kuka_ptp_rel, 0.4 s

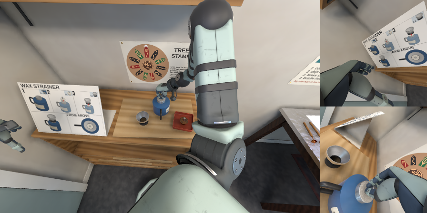R joints 143 22 -41 119 -44 5 -55, 441 -381 142, 7 0 -100, 95 30 6, 2, tips 14 30 104, 18 42 105, 2 48 106, -11 39 102. L joints 136 36 64 107 68 -1 -21, 532 174 298, 0 0 -100, -100 0 0, 81, tips 13 10 103, 18 -89 104, 3 -89 105, -11 -90 102. Torso joints 794. Base. Head -44 52. Camera 108 -52 660, 44 -42 -79, -69 -72 0

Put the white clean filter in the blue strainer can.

R: PTP_REL {A1 1.71, A2 -0.37, A3 -1.30, A4 -0.89, A5 -1.34, A6 -4.01, A7 -1.49}
R: GRIP(8.0)
R: SET_thumb({thumb_x 0.4, thumb_y -3.4, thumb_z 0.1})
R: SET_index({index_x 0.0, index_y 4.1, index_z 0.3})
R: SET_middle({middle_x -0.1, middle_y 3.9, middle_z 0.4})
R: SET_ring({ring_x 0.0, ring_y 4.9, ring_z 0.0})
L: PTP_REL {A1 0.05, A2 0.12, A3 0.00, A4 0.15, A5 0.01, A6 0.03, A7 0.03}
